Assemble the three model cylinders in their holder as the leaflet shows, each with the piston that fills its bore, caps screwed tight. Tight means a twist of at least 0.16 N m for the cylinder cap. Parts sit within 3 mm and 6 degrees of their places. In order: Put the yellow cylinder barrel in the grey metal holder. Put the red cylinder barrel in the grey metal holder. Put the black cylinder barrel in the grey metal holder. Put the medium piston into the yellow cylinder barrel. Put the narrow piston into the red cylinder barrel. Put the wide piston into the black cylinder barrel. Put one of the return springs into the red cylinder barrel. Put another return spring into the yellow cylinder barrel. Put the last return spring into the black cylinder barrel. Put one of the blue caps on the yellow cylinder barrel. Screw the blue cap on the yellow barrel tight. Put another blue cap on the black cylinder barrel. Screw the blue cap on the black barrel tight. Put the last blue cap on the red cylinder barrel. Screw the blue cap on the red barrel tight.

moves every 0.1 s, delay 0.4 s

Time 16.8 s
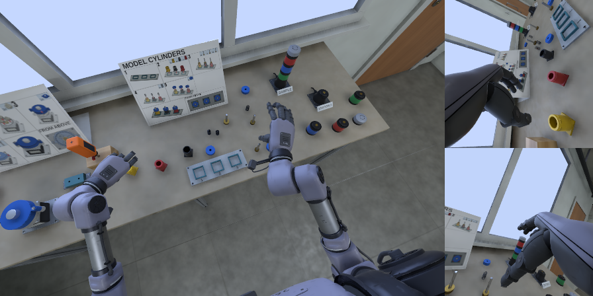C569 R534640329488568572524432569096t515488623i526605624m505606625r484606622l460602603e584647215 L404670302474582550428518433058t515490624i524417625m505417625r489460566l473462559e429649190

L493516503498497504500
L496507502
hold
L500500500500500501500
hold
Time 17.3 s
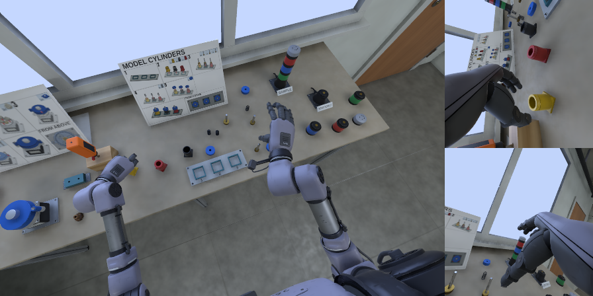C569 R534640329488568572524432569096t515488623i526605624m505606625r484606622l460602603e584647214 L395689305458581540434502425058t515490624i524417625m505417625r489460566l473462559e435650198

hold
hold
hold
L499510500t500496500i500504500m500503500
L499519499t500495500i500505500m500505500
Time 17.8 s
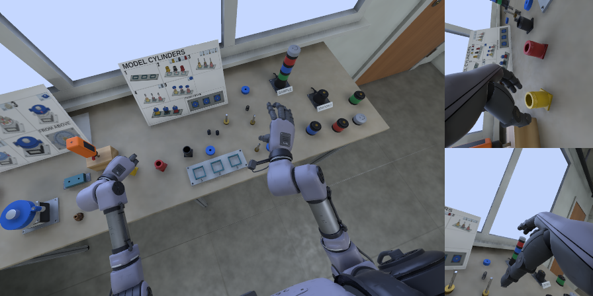C569 R534640329488568572524432569096t515488623i526605624m505606625r484606622l460602603e584647215 L394690306455581539435500424058t515490624i524417625m505417625r489460566l473462559e436650200

L500521499t500495500m500505500
L501516500t500496500i500505500m500505500
Lt500496500i500505500m500505500
L500502500t500496500i500505500m500505500
Lt500496500i500505500m500505500
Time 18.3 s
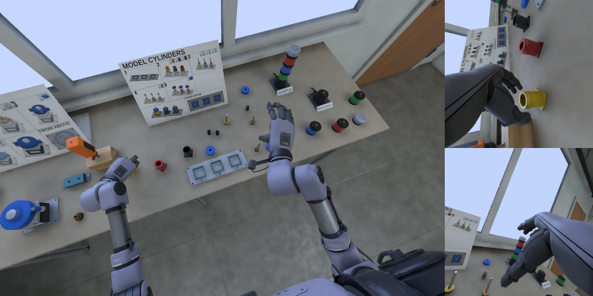C569 R534640329488568572524432569096t515488623i526605624m505606625r484606622l460602603e584647215 L394695305455580539435500424051t515486624i523421625m505420625r489460566l473462559e437650200

Lt500496500i500505500m500505500
Lt500496500i500505500m500505500
Lt500496500i500505500m500505500
Lt500501500i500500499m500505500
Lt500501500m500505500
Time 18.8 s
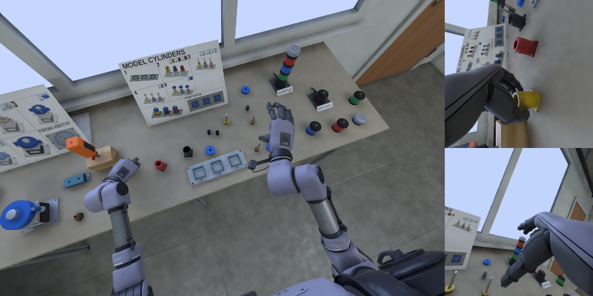C569 R534640329488568572524432569096t515488623i526605624m505606625r484606622l460602603e584647215 L394698305455580539435500424038t515481624i523428625m505427625r489460566l473462559e437650200

Lt501494499i500503499m500501499
Lt501486497i499507499m500503498r500500497l500500498
hold
Lt501490499i500505500r500500497l500500497
Lt501489498i499507499m500505498r500500497
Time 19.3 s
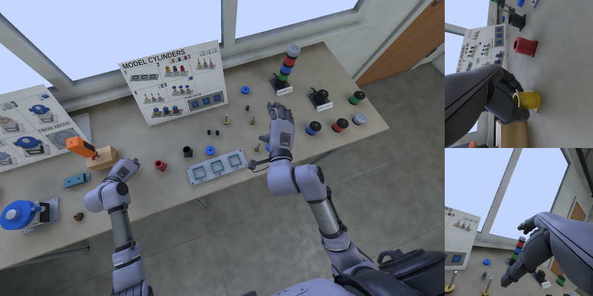C569 R534640329488568572524432569096t515488623i526605624m505606625r484606622l460602603e584647215 L394698305455580539435500424035t515481625i523430625m505433626r489460566l473462559e437650200

Lt501488498i499508499r500500497l500500498
Ll500500498
Lr500500497l500500498
Ll500500498
hold
Lt501487497i499508498r500499498l500499498
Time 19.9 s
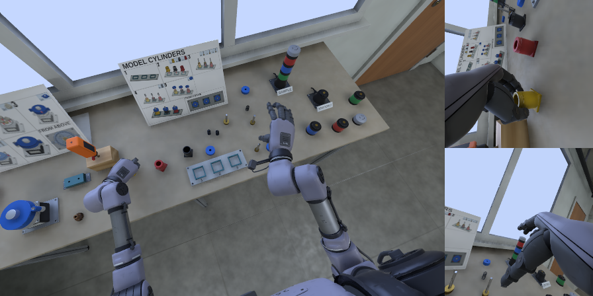C569 R534640329488568572524432569096t515488623i526605624m505606625r484606622l460602603e584647215 L394698305455580539435500424032t515478624i522431625m505433625r489460562l473462556e437650200

hold
Lt501486497r500499498l500499498
L500499500m500506498r500499498
L500488500i499509498r500499499l500499499
L500474500t501485497r500499499l500499499
L500460501
L500453500r500499500
L499454500
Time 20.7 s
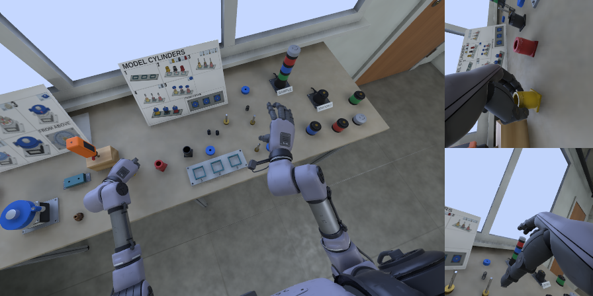C569 R534640329488568572524432569096t515488623i526605624m505606625r484606622l460602603e584647215 L394698305455580539435500424031t515478624i522431626m505433625r488458556l472461552e437650200

L499461500t502483496i499510497m500507498
L500472501
L500482501
L500491500
hold
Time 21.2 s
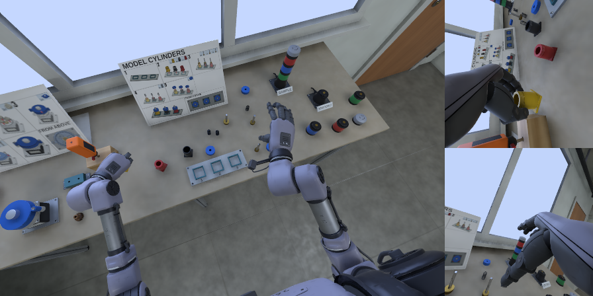C569 R534640329488568572524432569096t515488623i526605624m505606625r484606622l460602603e584647215 L394679305455580539435500424031t514478624i522431626m505433625r488457556l472460551e435650199

hold
hold
B500498500
B500492500
B500484500
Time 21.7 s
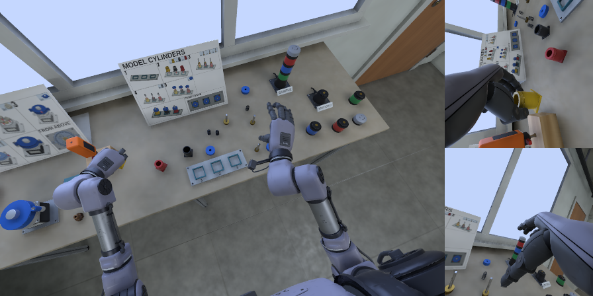C569 R534640329488568572524432569096t515488623i526605624m505606625r484606622l460602603e584647215 L394670305455580539435500424031t514478624i522431625m505433625r488457556l472460551e433649201

B501474500
B501465500
B501457500
B501451500
B501444500
B501439501
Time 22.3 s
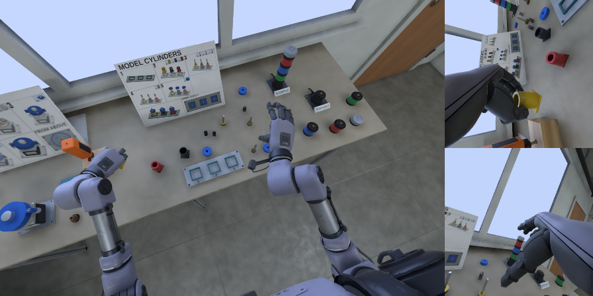C568 R539638333488568572524432569096t515488623i526605624m505606625r484606622l460602603e590646219 L399669308455580538435500424031t514478624i522431625m505433625r488457556l472460551e439648204

B501435501
B502432500
B502428500
B502426500
B501427500
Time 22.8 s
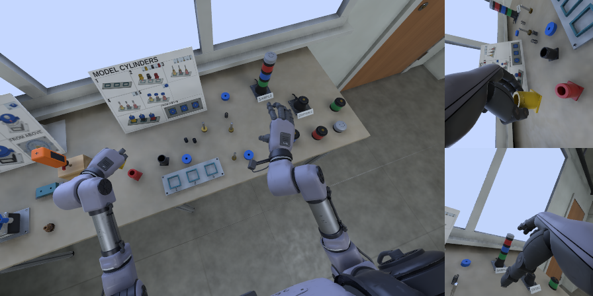C568 R539639331488568572524432569096t515488623i526605624m505606625r484606622l460602603e590647217 L399670307455580539435500424031t514478624i522431625m505433625r488457556l472460551e439649203

B501427500
B501430500
B502433500
B502437501
B501442501
